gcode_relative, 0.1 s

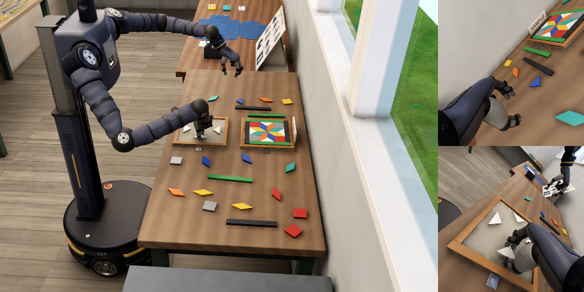R 507 -145 36, 0 0 -100, 1 100 0, 20, tips 15 27 125, 24 61 126, 6 63 125, -10 41 59, -21 41 53. L 620 301 112, 1 0 -100, -97 26 -1, 42, tips 15 -18 124, 24 -75 125, 6 -75 125, -10 -40 66, -22 -39 59. Base. Camera 689 -1705 1095, -5 81 -58, 100 6 0

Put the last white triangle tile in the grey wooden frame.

T1 G91 G1 X0.0 Y-0.2 Z-1.8 A0.0 B0.0 C0.0 S5.4
T2 G91 G1 X0.0 Y0.0 Z0.0 A0.0 B0.0 C0.0 S42.0
